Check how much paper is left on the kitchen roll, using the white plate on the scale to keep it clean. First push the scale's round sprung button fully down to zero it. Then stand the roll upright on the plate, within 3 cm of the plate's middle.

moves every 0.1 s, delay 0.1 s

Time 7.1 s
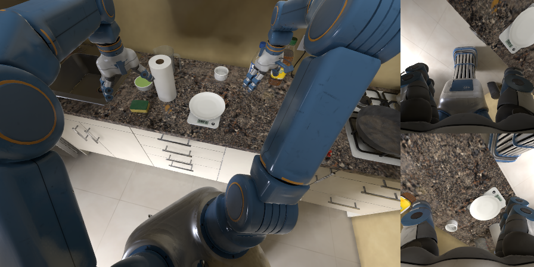C558 R564613385500600500415500447115t500428616i515570617m485570617e556530314 L446594356500600500585500553114t500572616i515429617m485429617e447536278

hold
R495504499500500501500
R486512497499501502500
R476521495498501503500
R467528493498502504500
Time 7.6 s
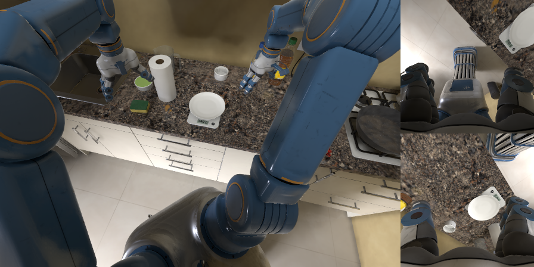C558 R558619384497600498414497448115t500428616i515570617m485570617e555531315 L445594356500600500585500553114t500572616i515429617m485429617e447536279

R463532492497502505500
R461534492497502506500 L500499499
R461534492497502506500
R461534492497502505500
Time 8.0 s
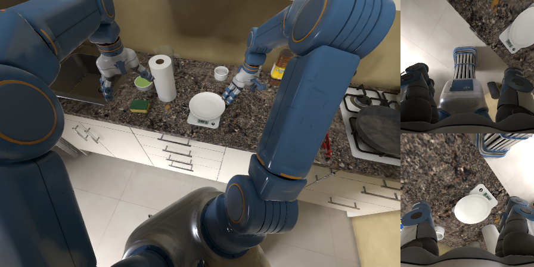C558 R541634381489599494413487451115t500428616i515570617m485570617e552535321 L445594356500600500585500553114t500572616i515429617m485429617e447536278

R461534492498502505500
R460534491498502506500
R460534491497502506500
R461534492497502505500
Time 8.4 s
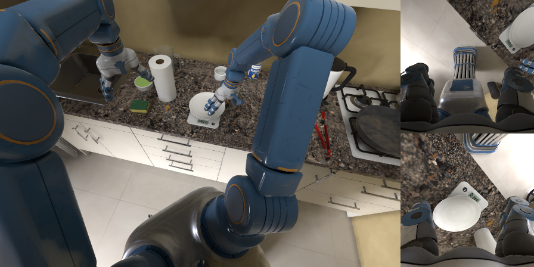C558 R525647378482598491413480455115t500428616i515570617m485570617e549540327 L446594356500600500585500553114t500572616i515429617m485429617e447536278

R463532493498502505500
R467529493498502505500
R472524494498502504500
R479518495499501503500
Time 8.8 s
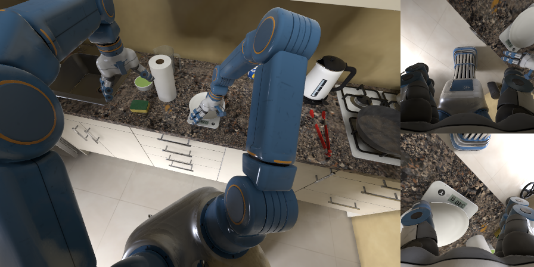C558 R508663374474596487414471459115t500428616i515570617m485570617e543550337 L446594356500600500585500553114t500572616i515429617m485429617e447536278

R488511497499501502500
R495504499
hold
hold
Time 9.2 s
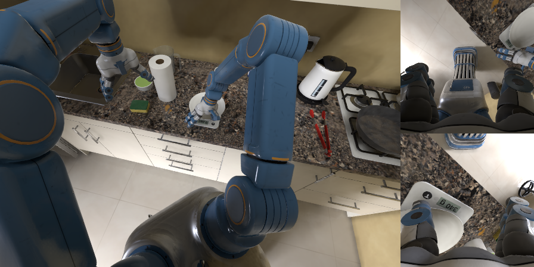C558 R504666374472595487414469460115t500428616i515570617m485570617e541553339 L445594356500600500585500553114t500572616i515429617m485429617e447536278

R501499499
hold
hold
R501499499
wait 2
R501501500
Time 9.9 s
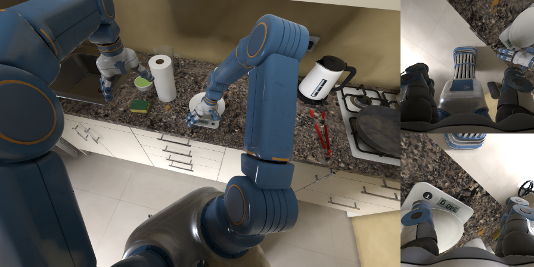C558 R505665373472595487414469460115t500428616i515570617m485570617e542552339 L445594356500600500585500553114t500572616i515429617m485429617e447536278

R501507500
R501514500
R500516500
R500514500
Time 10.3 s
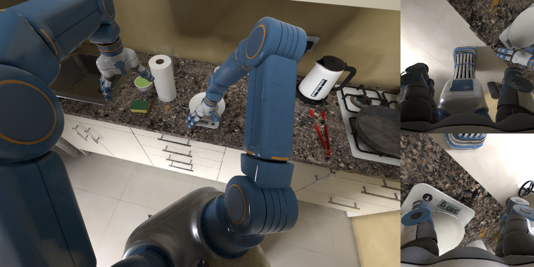C558 R505669374472595486414469460115t500428616i515570617m485570617e542555340 L445594356500600500585500553114t500572616i515429617m485429617e447536278

R500510499
R500507499
R500507500
R500507500
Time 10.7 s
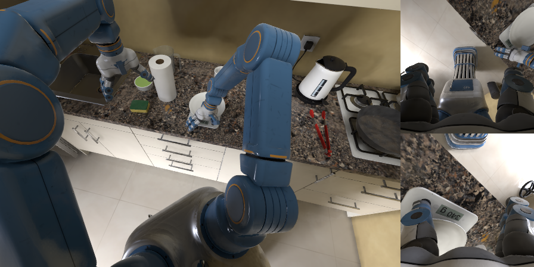C558 R505674374472595486414469460115t500428616i515570617m485570617e541559342 L445594356500600500585500553114t500572616i515429617m485429617e447536278

hold
hold
hold
R501491499502500502500
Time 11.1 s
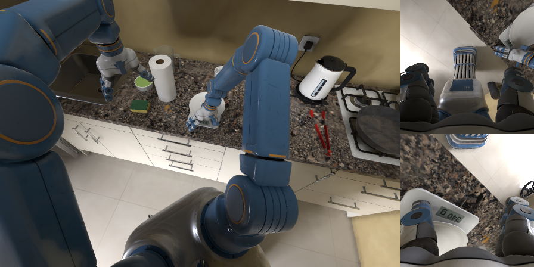C558 R505675374473595487414470460115t500428616i515570617m485570617e541559343 L446594356500600500585500553114t500572616i515429617m485429617e447536279

R501479499505500503500
R500472500510501503500
R498470501514503504500
R492473506516503505500
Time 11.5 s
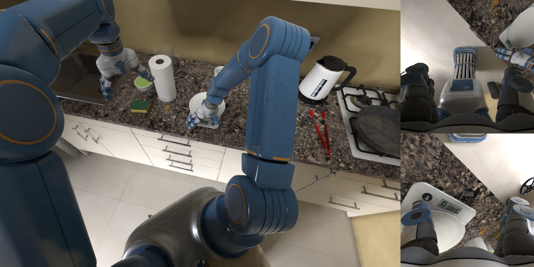C558 R505666374470595499414472457115t500428616i515570617m485570617e545549336 L445594356500600500585500553114t500572616i515429617m485429617e447536278

R488480512517503505500
R483485517518503505500
R480488520517502504500
R478489521517502504500
